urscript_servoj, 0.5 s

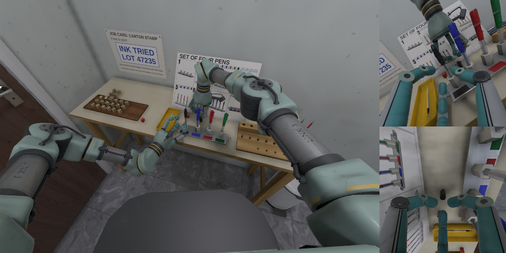R joints 85 2 -102 32 -110 94 51, 662 -90 58, 0 1 -100, -65 76 0, 22, tips 0 -19 132, 16 9 132, -16 10 132. L joints 72 28 -125 103 -33 -74 -117, 575 22 83, 82 -57 0, -57 -82 0, 36, tips 0 26 147, 22 -13 147, -22 -13 147. Torso joints 361. Base. Camera 106 -3 593, 66 -3 -75, -5 -100 0
servoj([1.4821, 0.0419, -1.7810, 0.5666, -1.9275, 1.6436, 0.8885]) # right
rq_move(215) # right
set_thumb([0.000, -0.019, 0.132]) # right
set_index([0.016, 0.009, 0.132]) # right
set_middle([-0.016, 0.010, 0.132]) # right
servoj([1.2511, 0.4959, -2.1901, 1.7894, -0.5771, -1.2978, -2.0410]) # left
rq_move(191) # left
set_thumb([0.000, 0.026, 0.147]) # left
set_index([0.022, -0.013, 0.147]) # left
set_middle([-0.022, -0.013, 0.147]) # left
set_torso([0.361])
set_base([0.000, 0.000, 0.0000])

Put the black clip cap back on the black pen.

servoj([1.4767, 0.0473, -1.7803, 0.5809, -1.9310, 1.6315, 0.9011]) # right
rq_move(216) # right
servoj([1.2510, 0.4957, -2.1901, 1.7886, -0.5777, -1.2976, -2.0403]) # left
set_thumb([0.000, 0.025, 0.147]) # left
set_base([0.000, 0.000, 0.0003])
